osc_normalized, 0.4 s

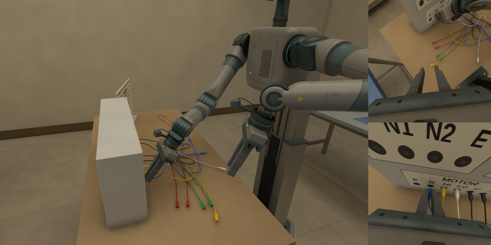R 729 160 78, 58 0 -82, 0 -100 0, 11. L 496 412 245, 29 -18 -94, -50 -86 1, 34. Base. Camera 826 902 646, -30 -87 -40, -95 32 1

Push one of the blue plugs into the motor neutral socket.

[0.027, -0.003, 0.002, 0.000, 0.000, 0.000, 0.99, 0.000, 0.000, 0.000, 0.000, 0.000, 0.000, 0.47, 0.000, 0.000, 0.000]
